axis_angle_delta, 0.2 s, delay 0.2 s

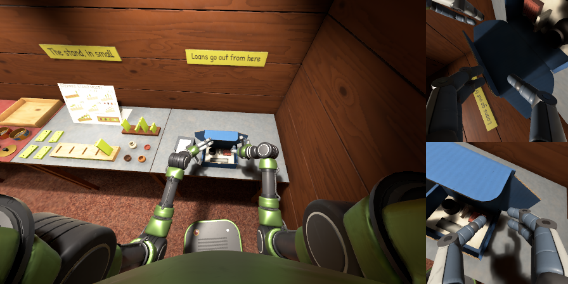R 554 -183 972, 74 8 -67, 31 -92 24, 36, tips 0 -27 146, 12 26 147, -12 26 147. L 569 2 998, 63 -75 -18, 33 48 -81, 40, tips 0 27 145, 12 -31 146, -12 -28 147. Base. Head -3 56. Camera 103 -4 1685, 56 -3 -83, -6 -100 0

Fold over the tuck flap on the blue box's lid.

right position: 1.2 -4.3 2.2; rotation: -0.50 -0.40 0.77 16.5; gripper: 3.6; thumb: 0.0 0.0 0.0; index: 0.0 0.0 0.0; middle: 0.0 0.0 0.0
left position: 0.7 3.9 -1.2; rotation: -0.49 0.74 0.46 25.1; gripper: 3.6; thumb: 0.0 0.1 0.0; index: 0.0 0.5 0.1; middle: 0.0 0.3 0.0
base: 0.0 0.0 0.0
